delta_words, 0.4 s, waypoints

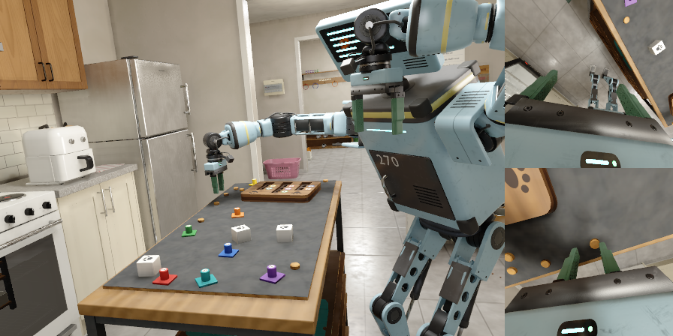R -178 361 1537, 1 100 0, -40 1 -91, 38. L 264 88 817, 0 100 0, -39 0 92, 110. Base. Camera 1275, -2 18 98, 100 10 0

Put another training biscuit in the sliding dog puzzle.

R left 16 down 1 near 6 tipaway 0 L right 0 B500500500
